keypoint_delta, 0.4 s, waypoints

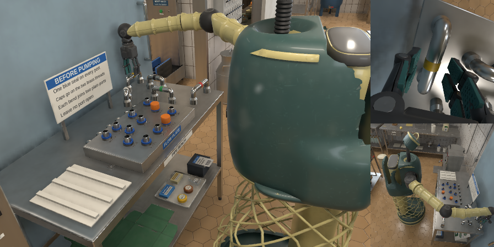R -351 656 1721, 1 100 0, 91 -1 -42, 49. Base. Camera 750, -3 51 86, 100 6 0

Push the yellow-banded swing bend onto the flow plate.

R501526500499500499499500499 B500500500
